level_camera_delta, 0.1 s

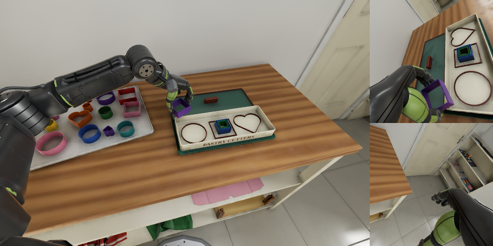R 528 245 142, 0 100 1, 63 -1 78, 96, tips 15 -12 123, 21 106 124, 4 106 125, -13 107 122, -28 104 102. L -20 415 457, 0 100 0, -77 0 -64, 52, tips 15 -12 124, 24 -80 125, 6 -80 125, -10 -43 56, -22 -41 51. Base. Head 10 48. Camera 516, 0 75 67, 100 0 0

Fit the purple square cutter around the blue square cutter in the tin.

R500501500 L560501488500521500485t501486498i499507499m500506499r500500500l501501501 B500500500
